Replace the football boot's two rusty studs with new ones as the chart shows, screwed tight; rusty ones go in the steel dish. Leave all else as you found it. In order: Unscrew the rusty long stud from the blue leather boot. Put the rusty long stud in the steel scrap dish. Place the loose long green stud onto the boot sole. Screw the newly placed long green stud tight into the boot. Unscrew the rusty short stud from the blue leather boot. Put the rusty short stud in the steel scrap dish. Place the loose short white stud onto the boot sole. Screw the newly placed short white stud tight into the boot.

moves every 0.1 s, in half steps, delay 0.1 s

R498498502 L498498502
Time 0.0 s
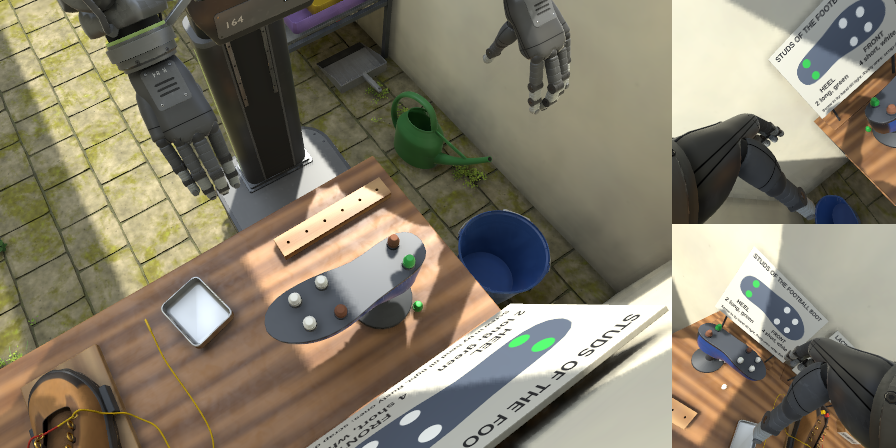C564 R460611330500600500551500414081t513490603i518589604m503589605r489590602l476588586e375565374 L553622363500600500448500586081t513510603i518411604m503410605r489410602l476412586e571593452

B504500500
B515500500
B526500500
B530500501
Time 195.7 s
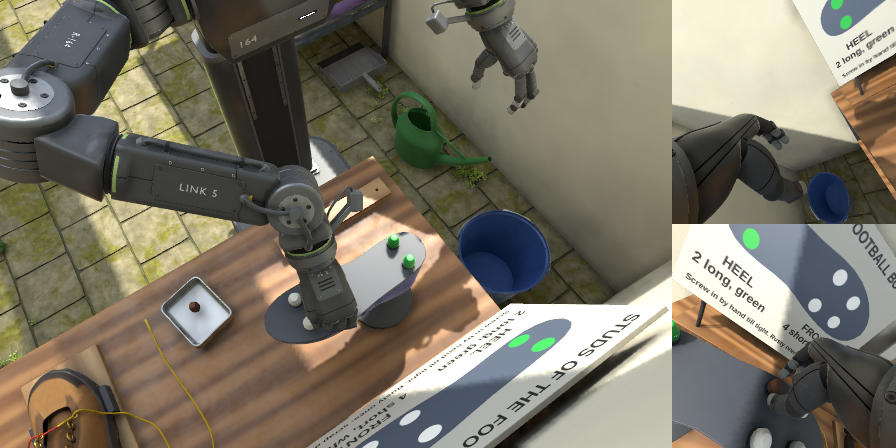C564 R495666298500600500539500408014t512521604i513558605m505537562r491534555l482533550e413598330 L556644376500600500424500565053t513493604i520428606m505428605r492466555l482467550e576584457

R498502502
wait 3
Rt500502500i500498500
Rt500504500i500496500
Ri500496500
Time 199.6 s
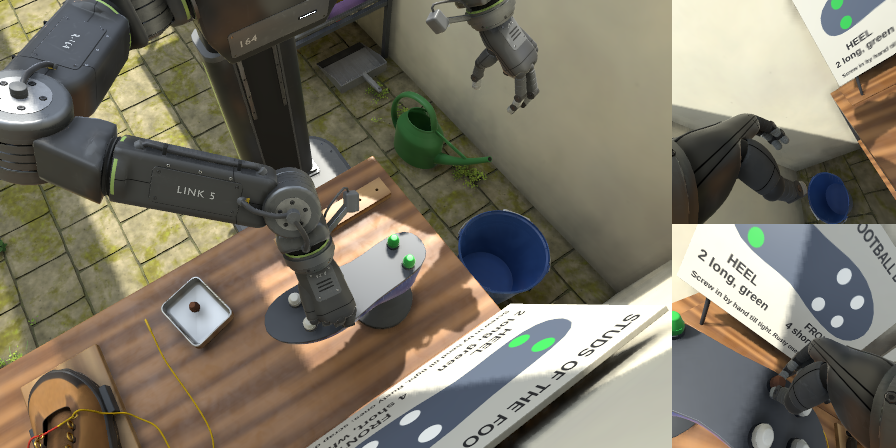C564 R494667299500600500543500410004t514529603i513553604m505538553r492535547l482535543e412599330 L556644377500600500424500565053t513493604i520428606m505428605r492466555l482467550e576584456

R502496498498472498500
R502496498498468498500
R504496498500464500500
R504496500500462500500
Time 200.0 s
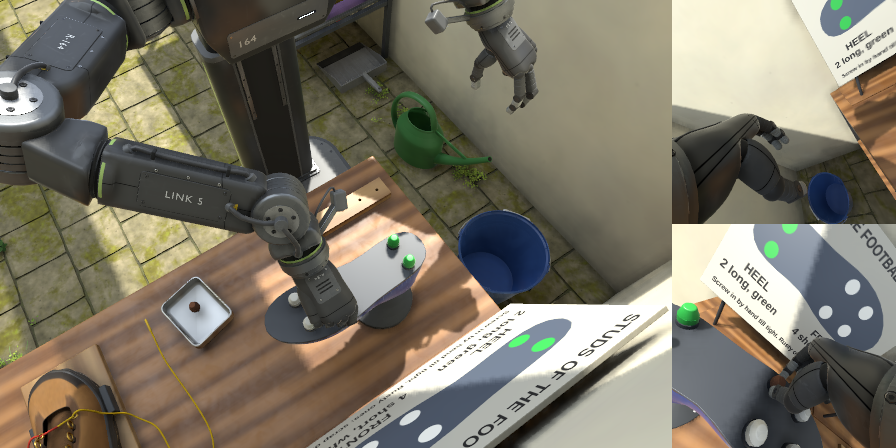C564 R494667299500600500557500418004t516529603i513553604m505538553r492535547l482535543e410599330 L555644376500600500424500565053t513493604i520428606m505428605r492466555l482467550e576584456

R504496500500472500500
hold
hold
Rt501542468i512454461r500501499
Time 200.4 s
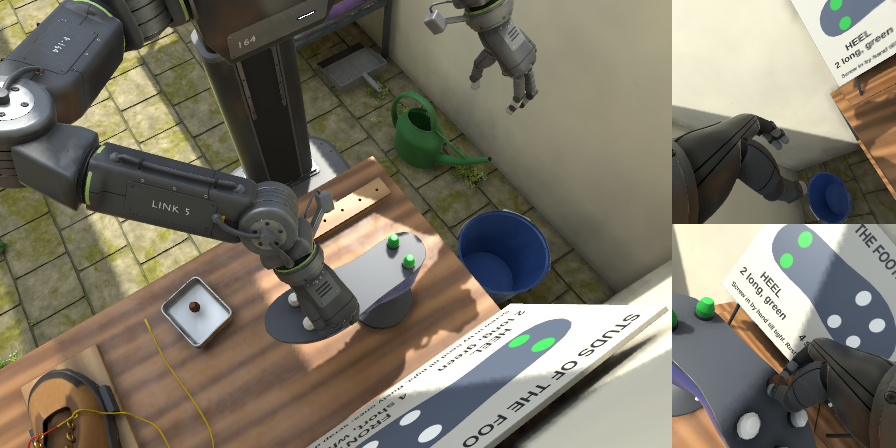C564 R494667298500600500568500426003t518530603i513553604m505538553r492535547l482535543e408600330 L555643376500600500424500565053t513493604i520428606m505428605r492466555l482467550e576584456

hold
hold
R508496501500514498500
R508496503500530498500
R510496503498542500500e534486501
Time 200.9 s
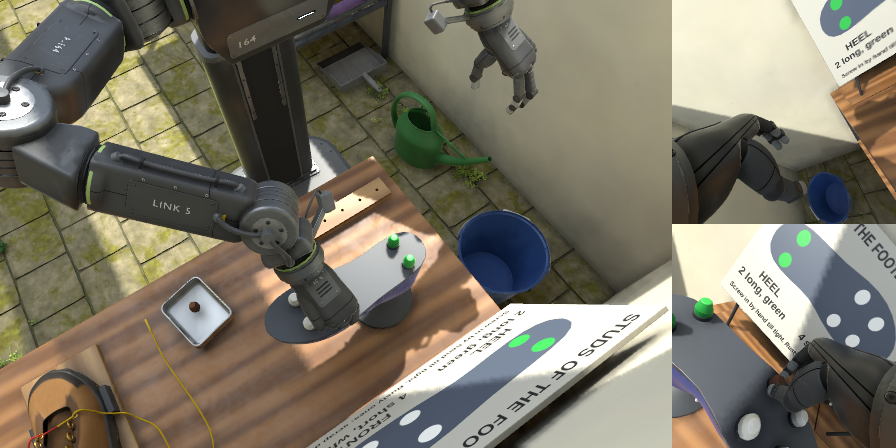C564 R494667299500600500565500424003t518529603i513553604m505538553r492536547l482535543e408600330 L555643376500600500424500565053t513493604i520428606m505428605r492466555l482467550e576584456

R512496503498546500500t501542468i511453461
R512496501498548500500
R512496501500548500500
R510496499500548500500
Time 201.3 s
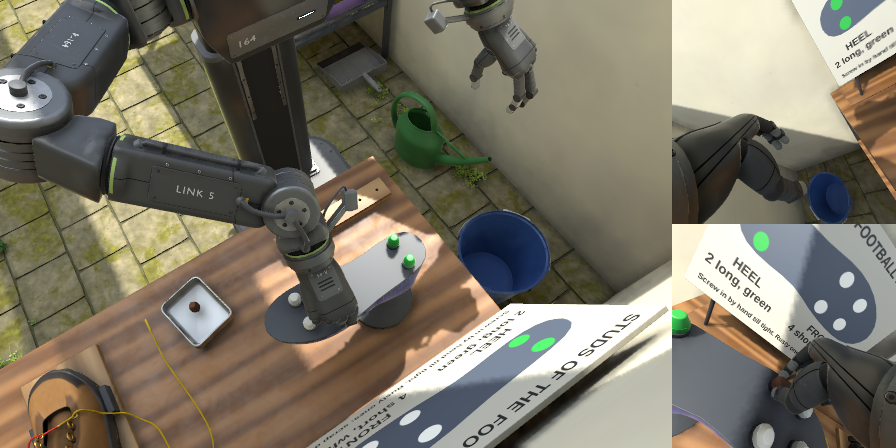C564 R495667299500600500542500409004t511530603i513553604m505538553r492536547l482535543e413598330 L555643377500600500424500565053t513493604i520428606m505428605r492466555l482467550e576584456

R508496497500544500500
R506496497498532500500
hold
hold
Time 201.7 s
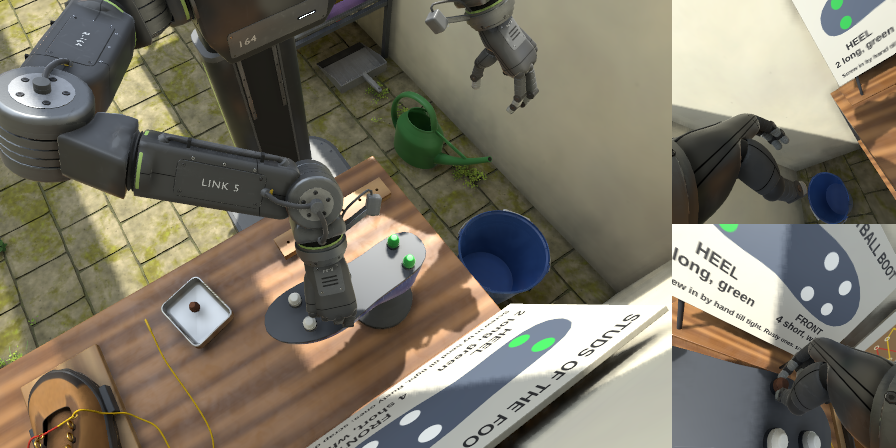C564 R495667299500600500521500402003t506530602i513553604m505538553r492536547l482535543e419598330 L555644377500600500424500565053t513493604i520428606m505428605r492466555l482467550e576584456

hold
hold
R504496496500488500500t514541469i511453461e494496501
R502496498500474500500
R502496498500462500500
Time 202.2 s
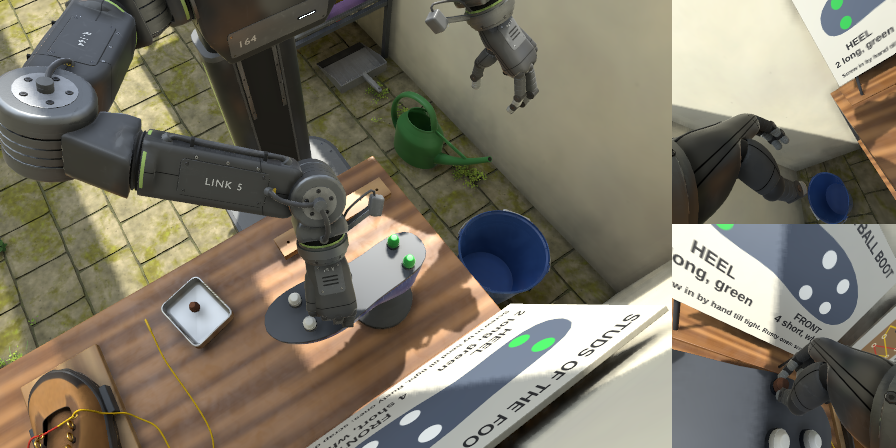C564 R495667299500600500519500402003t506530602i513553604m505538553r492536547l482535543e419598330 L555643377500600500424500565053t513493604i520428606m505428605r492466555l482467550e576584456

R502496498500460498500
R502496498500468498500
Rt512543468i512454462
hold
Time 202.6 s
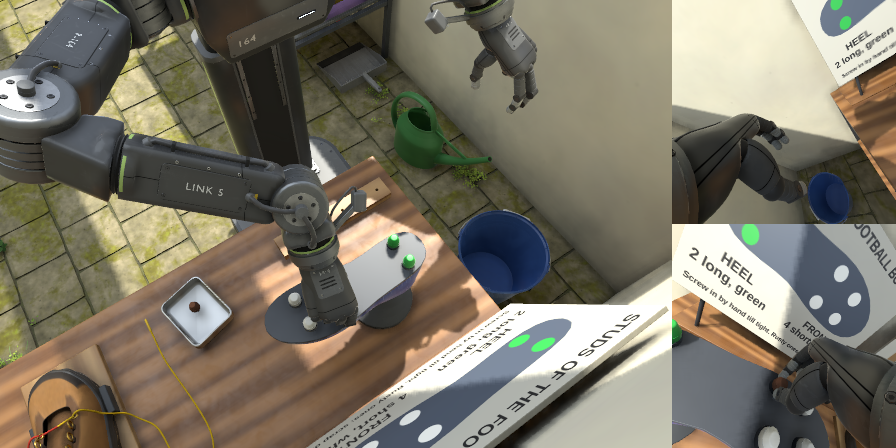C564 R495667299500600500536500407003t509529603i513553604m505538553r492536547l482535543e414598330 L555643377500600500424500565053t513493604i520428606m505428605r492466555l482467550e576584456

hold
hold
R502496498500506500500
R500496496500516500500
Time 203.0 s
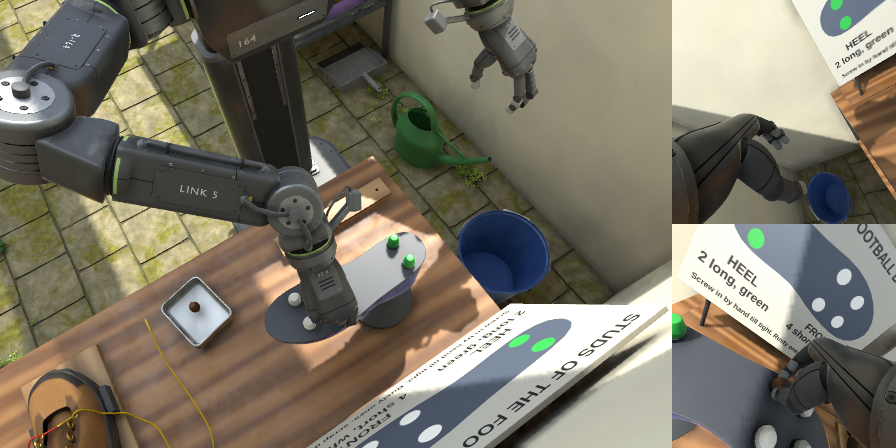C564 R495667299500600500541500409004t511529603i513553604m505538553r492536547l482535543e414599330 L555644376500600500424500565053t513493604i520428606m505428605r492466555l482467550e576584456

R497496494500526500500e518492502
R493496495498532500500
R493496495498526500500
R491496495
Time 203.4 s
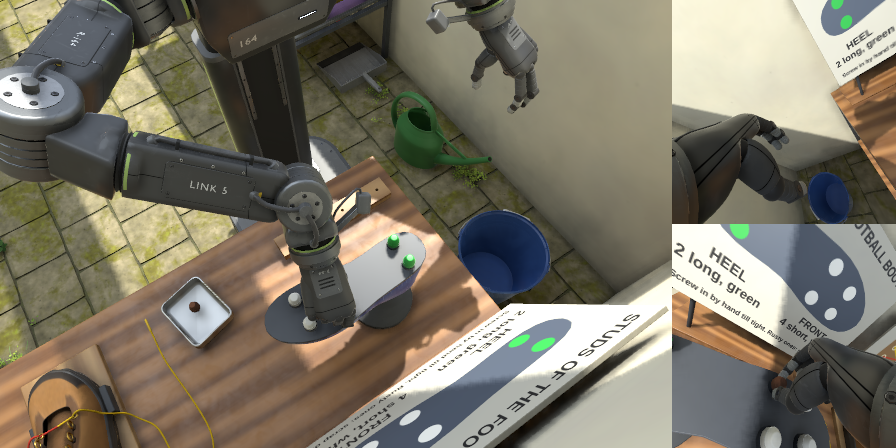C564 R495667299500600500528500404003t510529603i514553604m505538553r492536547l482535543e416598330 L556644377500600500424500565053t513493604i520428606m505428605r492466555l482467550e576584457

hold
hold
hold
R493496495500486500500
R495496494500470500500
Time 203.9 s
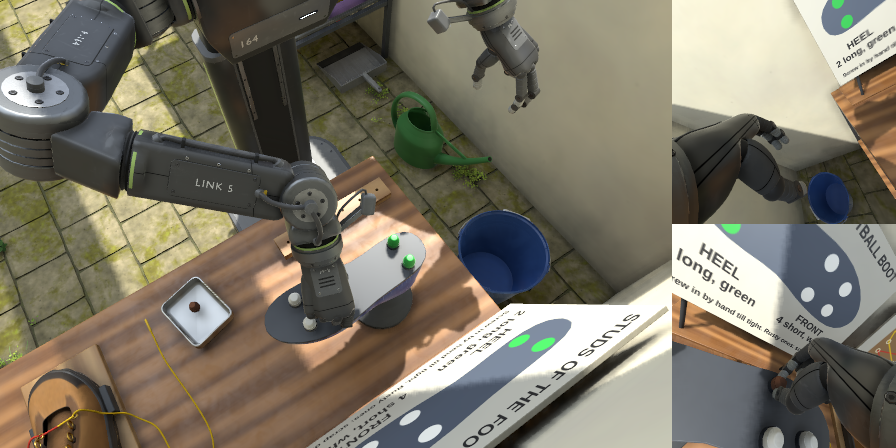C564 R495667299500600500524500403003t510530603i514553604m505538553r492536547l482535543e417598330 L556644377500600499424500564053t513493604i520428606m505428605r492466555l482467550e576584457

R497496494500458500500t511543467i511454463
R497496494500454500500
R497496494498454498500e474504500
R499496494498454498500
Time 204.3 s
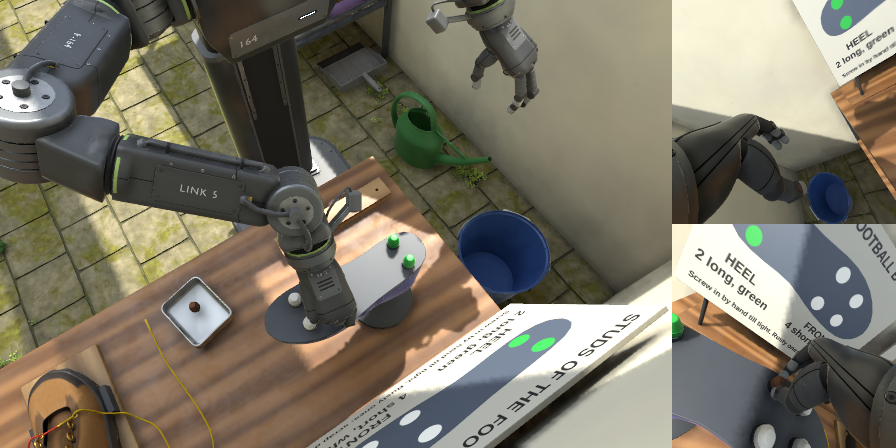C564 R494667299500600501543501410004t513529603i513553604m505538553r492536547l482535543e412599330 L556644377500600499424500565053t513493604i520428606m505428605r492466555l482467550e576584457

R500496496500454498500
R502496496500452500500
R502496496500452500500
R504496498500454500500
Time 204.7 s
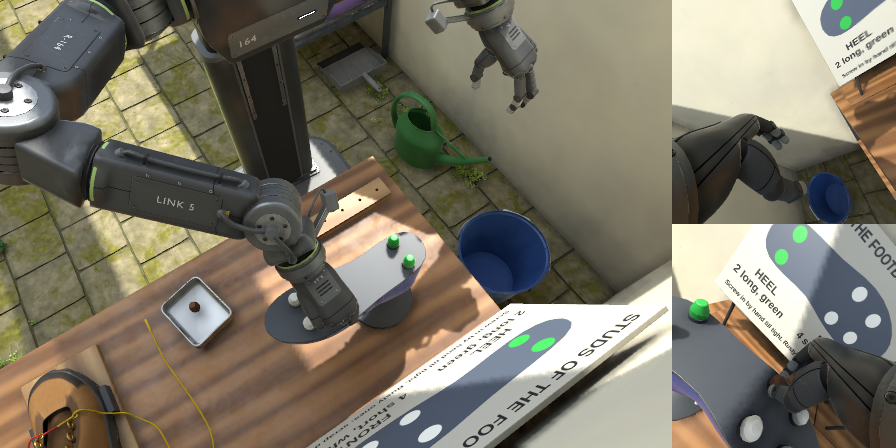C564 R494667299500600500566500425003t518530603i513553604m505538553r492536547l482535543e408600330 L555644377500600500424500565053t513493604i520428606m505428605r492466555l482467550e576584456

R504496500500468498500
hold
Rt499541468
hold
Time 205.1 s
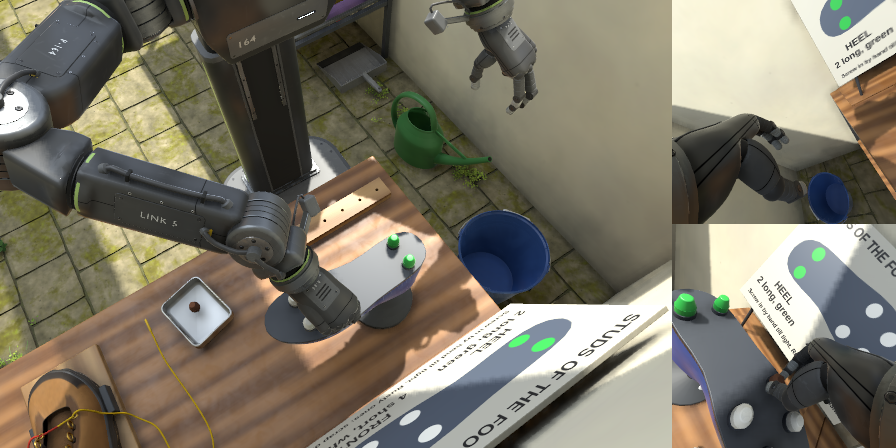C564 R494667298500600500580500440002t522531603i513553604m505538553r492536547l482535543e405601330 L555644376500600500424500565053t513493604i520428606m505428605r492466555l482467550e576584456

hold
R506496501500488500500
R506496501500476500500t497541469i512453462
R506496501500468498500e500508498
R506496501500466498500
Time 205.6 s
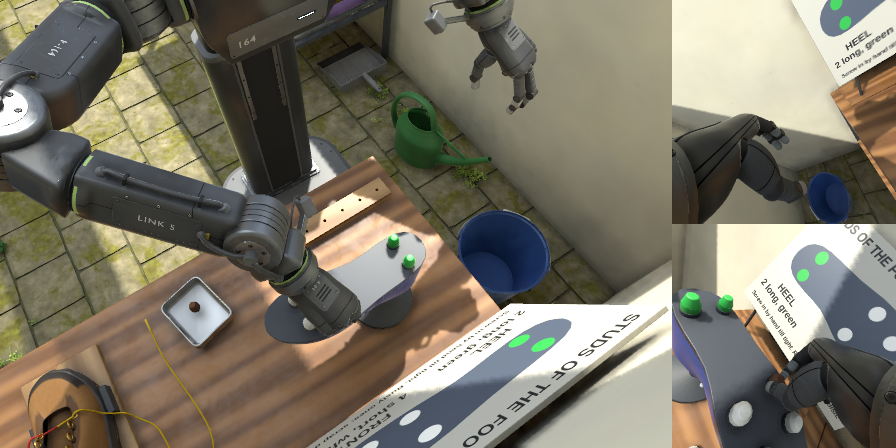C564 R494667298500600500582500443002t522531603i513553604m505538553r492536547l482535543e405602330 L555643376500600500424500565053t513493604i520428606m505428605r492466555l482467550e576584456

R506496501500476498500
Rt496540469i511453461
R502496498500494500500
hold
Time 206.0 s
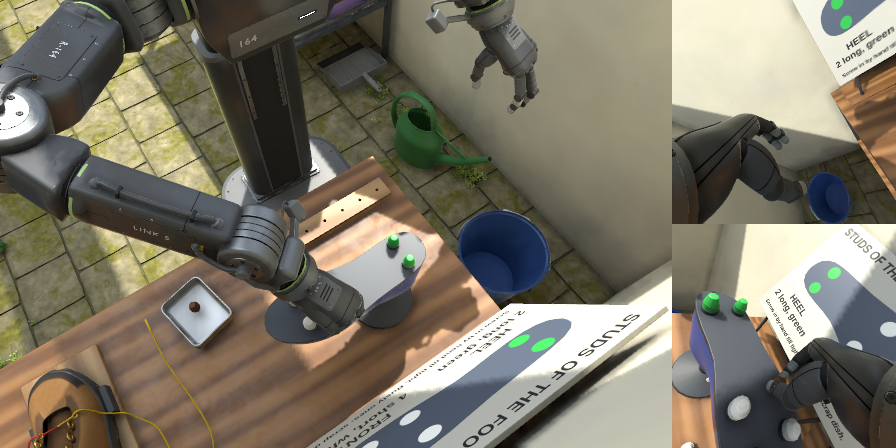C564 R495667299500600500590500457001t522532602i513553604m505538553r492536547l482535543e405603330 L556644377500600500424500565053t513493604i520428606m505428605r492466555l482467550e576584457

Rt495539470i511453460
hold
hold
R499496494500496500500
R499496492500492500500t494539470i510453459
